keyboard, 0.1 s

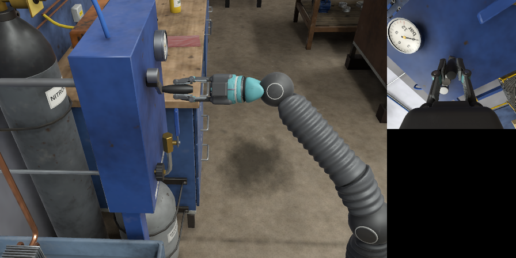R -45 455 749, -96 12 25, -3 85 -52, 23. Camera 1711, -2 61 79, 100 3 0

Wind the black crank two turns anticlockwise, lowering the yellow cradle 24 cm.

> r15 w7 i10 l1 x22
